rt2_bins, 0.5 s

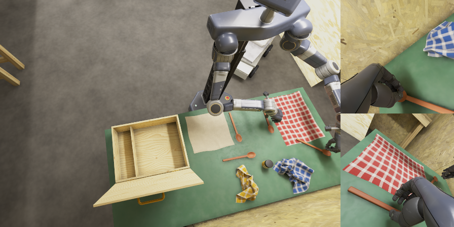R 402 108 900, 0 0 -100, 21 98 0, 20, tips 15 29 124, 21 64 126, 4 64 125, -13 64 122, -28 66 109. L 689 344 928, 5 0 -100, -100 0 -5, 0, tips 14 -42 124, 21 -51 126, 4 -51 125, -12 -50 121, -28 -52 109. Base. Camera 684 -659 2060, -38 9 -92, 25 97 0

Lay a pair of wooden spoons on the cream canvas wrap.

0 128 128 128 128 128 128 83 128 96 127 123 161 127 130 113 93 130 108 93 135 104 102 128 128 128 128 128 128 255 128 128 128 128 128 128 128 128 128 128 128 128 128 128 128 128 128 128
